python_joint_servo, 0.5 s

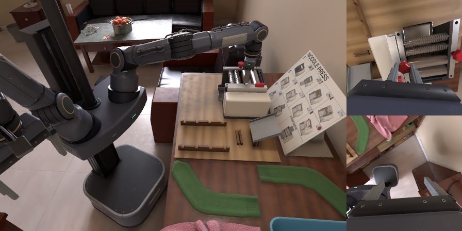R joints 49 1 36 80 -20 94 -16, 363 -406 394, 0 0 -100, 0 -100 0, 110. L joints -6 69 -93 49 62 91 143, 587 435 182, -1 -1 -100, -17 99 -1, 29. Torso joints 508. Base. Camera 766 -461 786, -41 59 -69, 85 52 -6
right.servo_j([0.860, 0.011, 0.621, 1.400, -0.346, 1.642, -0.279])
right.gripper.move(0.110)
left.servo_j([-0.112, 1.212, -1.615, 0.859, 1.078, 1.592, 2.492])
left.gripper.move(0.029)
torso.move(0.508)
base.move(0.000, 0.000, 0.000)

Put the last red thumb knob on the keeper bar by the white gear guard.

right.servo_j([0.859, 0.012, 0.622, 1.399, -0.347, 1.643, -0.279])
left.servo_j([-0.131, 1.218, -1.614, 0.882, 1.078, 1.577, 2.491])
left.gripper.move(0.017)
